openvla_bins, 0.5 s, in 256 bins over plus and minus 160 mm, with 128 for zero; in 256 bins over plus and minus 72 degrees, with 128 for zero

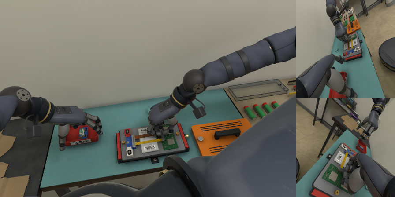R 44 123 737, 4 76 64, -99 13 -9, 0, tips 17 36 106, 19 54 108, 7 43 69, -10 41 62, -22 40 56. L -205 123 669, 7 76 65, -86 37 -35, 96, tips 16 12 123, 23 -105 124, 6 -105 125, -10 -40 66, -21 -39 59. Base. Camera 608, -6 -76 -65

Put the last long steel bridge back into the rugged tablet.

129 131 131 130 132 129 0 128 128 128 128 128 128 128 128 128 128 128 128 128 128 128 123 128 127 126 104 108 179 128 111 129 128 144 129 128 141 128 128 128 128 128 128 128 128 128 128
